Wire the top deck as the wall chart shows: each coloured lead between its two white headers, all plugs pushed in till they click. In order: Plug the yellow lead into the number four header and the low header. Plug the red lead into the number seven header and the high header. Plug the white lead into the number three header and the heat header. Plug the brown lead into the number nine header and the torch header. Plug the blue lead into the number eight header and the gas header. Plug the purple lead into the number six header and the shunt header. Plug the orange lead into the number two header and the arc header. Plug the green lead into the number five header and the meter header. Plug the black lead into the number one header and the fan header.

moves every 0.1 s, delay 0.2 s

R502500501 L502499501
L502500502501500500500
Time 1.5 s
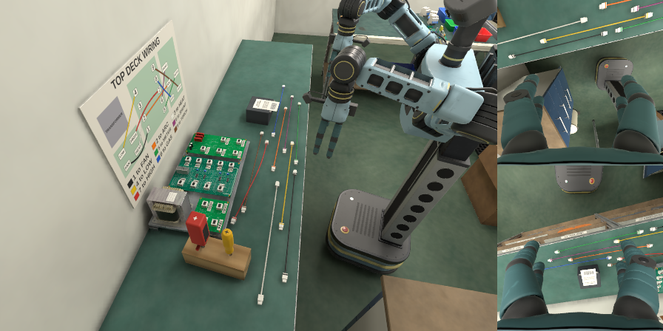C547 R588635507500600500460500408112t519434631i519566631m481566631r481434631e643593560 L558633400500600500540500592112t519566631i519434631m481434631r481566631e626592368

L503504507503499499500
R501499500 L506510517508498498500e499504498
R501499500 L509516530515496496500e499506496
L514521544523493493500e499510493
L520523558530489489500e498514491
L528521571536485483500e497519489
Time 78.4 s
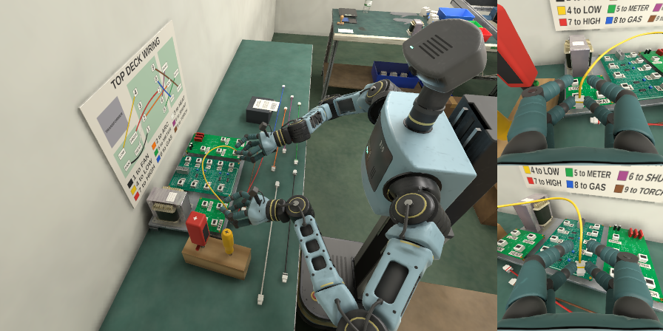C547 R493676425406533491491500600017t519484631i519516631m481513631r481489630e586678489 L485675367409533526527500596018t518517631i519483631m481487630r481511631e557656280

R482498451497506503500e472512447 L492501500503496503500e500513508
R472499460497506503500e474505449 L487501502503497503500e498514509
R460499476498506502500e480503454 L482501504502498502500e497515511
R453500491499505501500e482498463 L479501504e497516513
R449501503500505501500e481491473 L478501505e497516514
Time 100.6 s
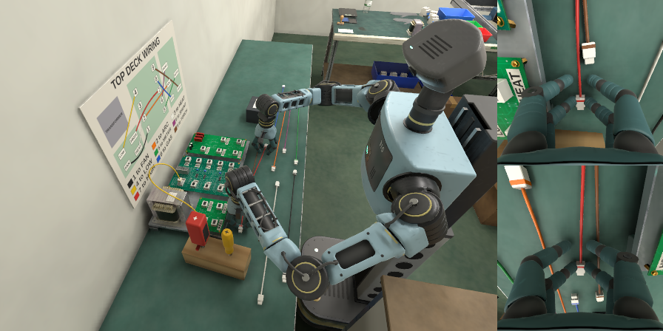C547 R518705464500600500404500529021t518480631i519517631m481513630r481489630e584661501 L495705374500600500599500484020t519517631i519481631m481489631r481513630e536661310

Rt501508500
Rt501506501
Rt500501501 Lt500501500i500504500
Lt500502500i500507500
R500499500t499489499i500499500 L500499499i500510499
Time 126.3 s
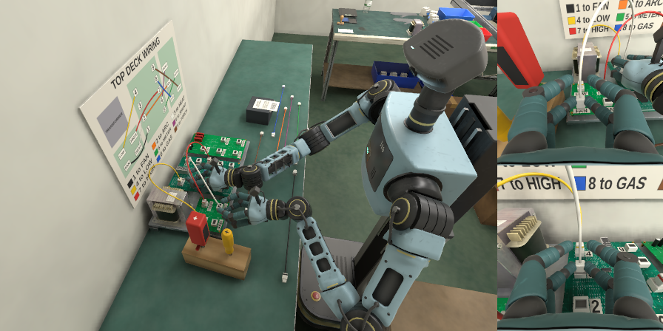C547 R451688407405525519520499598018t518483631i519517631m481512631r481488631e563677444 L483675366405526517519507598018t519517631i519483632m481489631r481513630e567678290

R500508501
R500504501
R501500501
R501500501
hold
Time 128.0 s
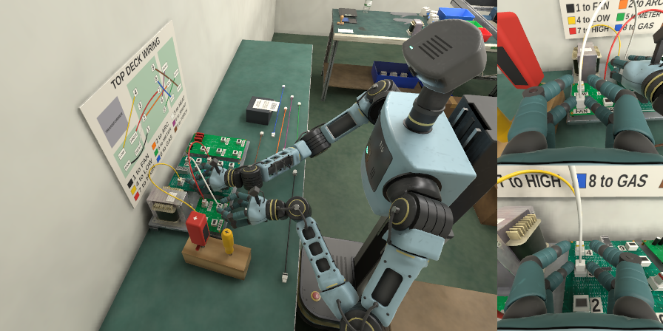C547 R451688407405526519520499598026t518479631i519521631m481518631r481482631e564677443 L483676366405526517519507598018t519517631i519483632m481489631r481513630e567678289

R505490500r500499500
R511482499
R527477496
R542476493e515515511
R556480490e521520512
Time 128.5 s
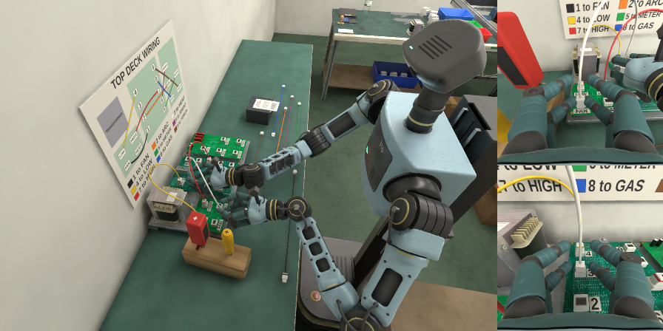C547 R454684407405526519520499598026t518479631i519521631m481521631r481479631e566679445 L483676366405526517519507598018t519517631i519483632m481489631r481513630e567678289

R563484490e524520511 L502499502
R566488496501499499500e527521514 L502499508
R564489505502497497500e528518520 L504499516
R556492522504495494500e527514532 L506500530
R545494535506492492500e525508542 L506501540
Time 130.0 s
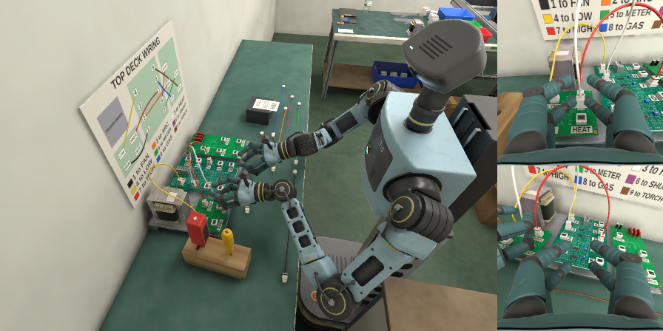C547 R496675416409541505499485599026t518479631i519522631m481521631r481479631e584689469 L475679384405526517519506598018t519517631i519483632m481489631r481513630e559685309

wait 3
L502505499e501498496
L503511498501500500500e503500495
L504515498502500500500e506501495
L504515498
L502511499
L500508500
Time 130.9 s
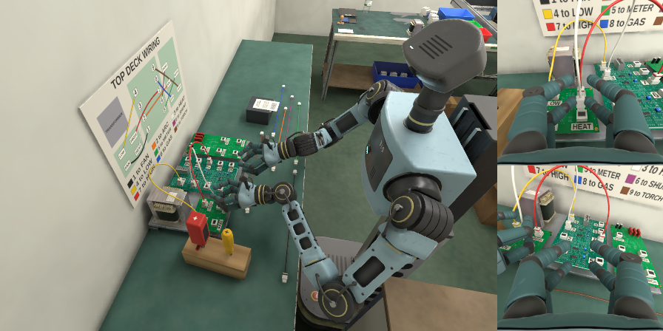C547 R496675416409541505499485599026t518479631i519522631m481521631r481479631e584689469 L476682384405525517519505598018t519517631i519483632m481489631r481513630e561686307

L498505501
L498504501
hold
L500503500
L502503500500500499500
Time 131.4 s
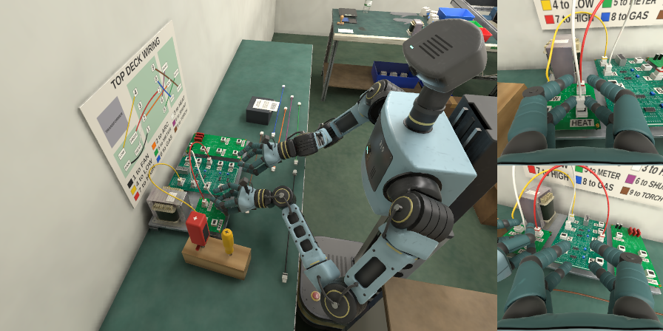C547 R497675416409541505499485599026t518479631i519522631m481521631r481479631e584689469 L475685384405525517519504598018t519517631i519483632m481489631r481513630e561686307

L503503499
L504502499
L505502499500500500500
L505502499
L505502499
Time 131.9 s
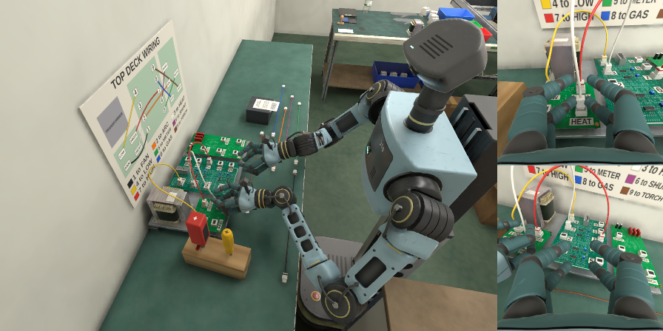C547 R496675416409541505499485599026t518479631i519522631m481521631r481479631e584689469 L476686384405526518519504598018t519517631i519483632m481489631r481513630e562686307

L504503499
hold
L503503499
hold
hold
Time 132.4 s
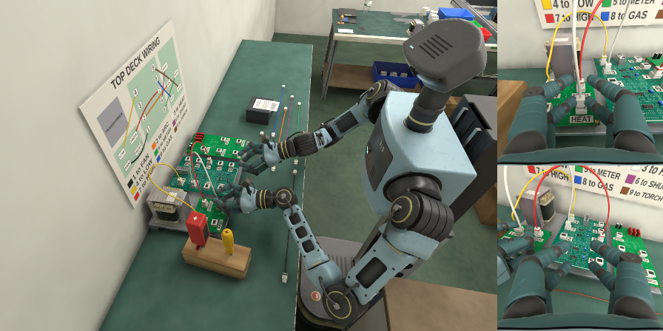C547 R497675416409541505499485599026t518479631i519522631m481521631r481479631e584689469 L477686383405525518519504598018t519517631i519483632m481489631r481513630e563687306

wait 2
L502505499
L501507499
L501509499
L501510499
L500510499
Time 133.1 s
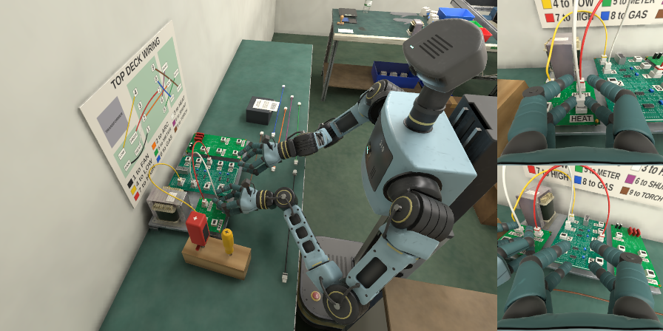C547 R497675416409541505499485599026t518479631i519522631m481521631r481479631e584689469 L477687383405525518519504598018t519517631i519483632m481489631r481513630e563687306

L500509499
hold
hold
L500504499
L501501499
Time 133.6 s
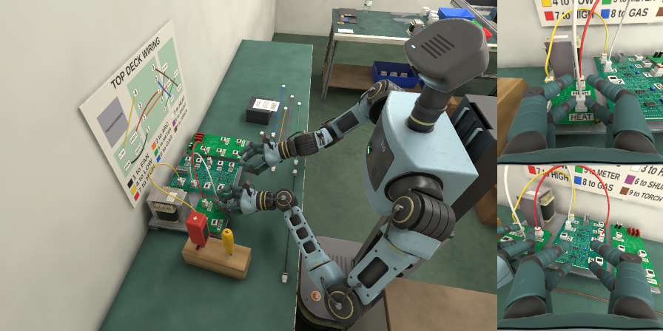C547 R497674416409541505499485599026t518479631i519522631m481521631r481479631e584689469 L477688383405524518519504598018t519517631i519483632m481489630r481513630e563687307

L501500499
hold
hold
Lm500534478r500466479
Lm500513495r500487495
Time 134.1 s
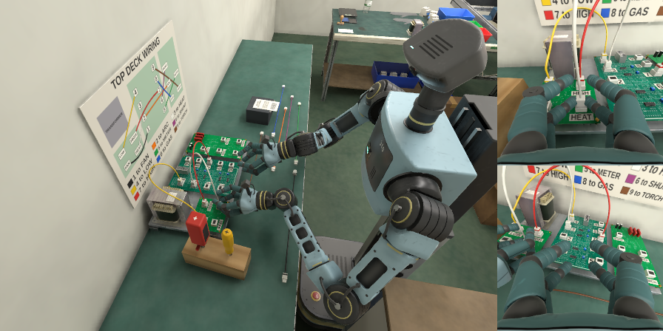C547 R496675416409541505499485599026t518479631i519522631m481521631r481479631e584689469 L477688383405525518519504598018t519517631i519483632m481489631r481513630e563687307

Lt500501500i500499500m500499500r500501500
Lt500504500i500496500m500497500r500503500
Lt500506500i500494500m500495500r500505500
Lt500504500i500496500m500491500r500505500
Lt500501500r500505500
R501499500 Lm500495500r500503500
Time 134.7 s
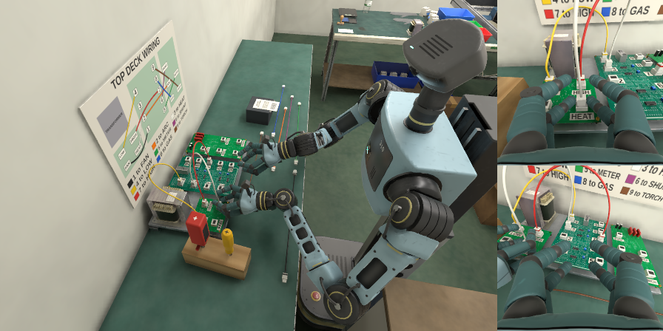C547 R496675416409541505499485599026t518479631i519522631m481521631r481479631e584689469 L477688383405526517519504598027t519522631i519479632m481484631r481518631e563687306

Lr500501500
Li500501500
L501499500
R503499502502497497500 L503494500i500501499
R504499504504493493500 L507487499e496497497
R507500507507487488500 L514479498499501499500e496495493
R508500509510482484500 L520474497497503498500e495492489
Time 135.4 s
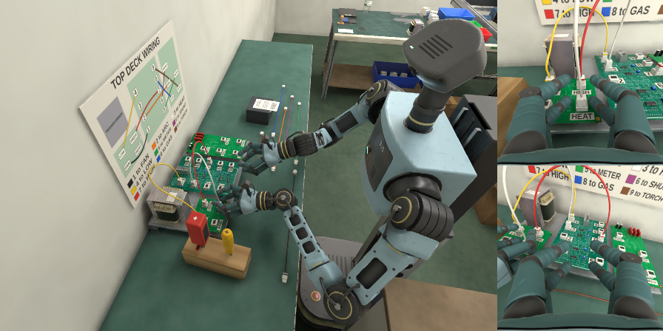C547 R497674416410543504496484599026t518479631i519522631m481521631r481479631e583688470 L477687383405526517519504598026t519521631i519479631m481479631r481521631e563687306

R509499510513478480500 L523473494492509495500
R509497510514476479500 L524476493487514491500
R509496509513478480500 L520482491481520487500
R508495508511481483500 L514487490478524485500
R508494507509484485500 L510490489476527483500
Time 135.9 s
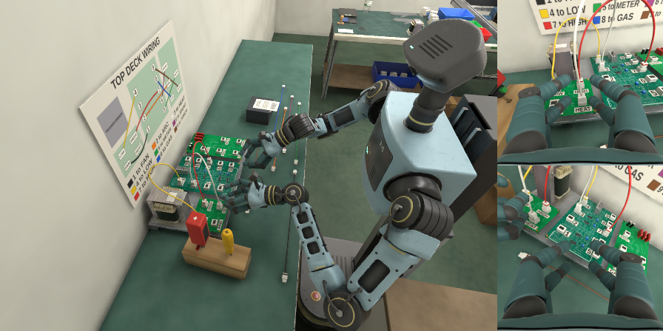C547 R500675420425565488463473589026t518479631i519522631m481521631r481479631e578681477 L486677381410535525531512594026t519521631i519479631m481479631r481521631e560680298

R508494506508485486500 L508492489476527483500
R508494506508486487500 L507493489476527482500
R507496506509486487500e484482503 L507494490476528482500
R507499506509485487500e485477509 L508497489476528482500
R508504507509484486500e486471515 L509501488476528482500
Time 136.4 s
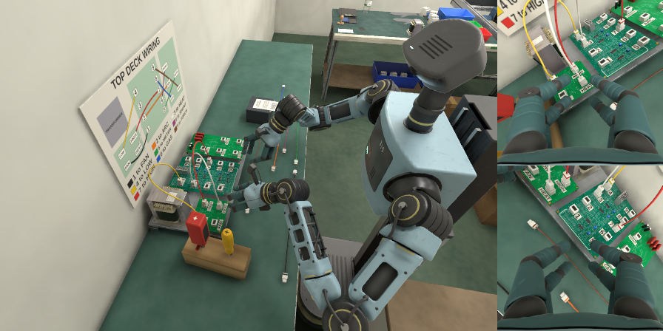C547 R504673422445582483436472572026t518479631i519522631m481521631r481479631e571674479 L490674377436567537569530566026t519521631i519479631m481479631r481521631e551664290

R509509508510483484500e488469517 L509508487476527482500
R509515508511482483500e488469515 L510513487476527482500
R510521508512481482500e489470512 L511519486476526483500
R510525508512480481500e490472509 L512522485477525484500
R510526508511480482500e490474505 L512523485479524485500e487491514
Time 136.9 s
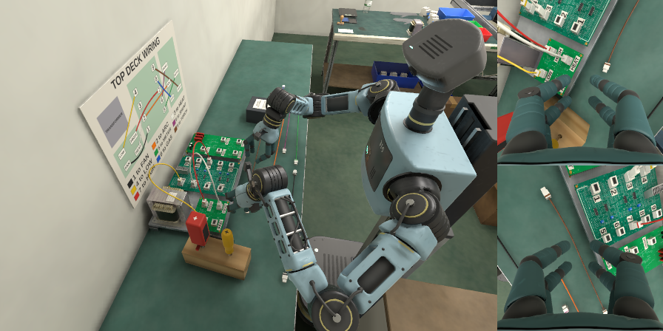C547 R508677425470594487415480548026t518479631i519522631m481521631r481479631e565661485 L495678371472592527595523520026t519521631i519479631m481479631r481521631e543657294

R510524507510482484500e490477501 L511522486481521486500e488487511
R508519506508486487500e492482499 L508517488485516490500e489484507
R506513504506490491500e493488498 L506512492489511493500e492485504
R504507503503495495500e496494498 L504506495494506496500e495490503
hold
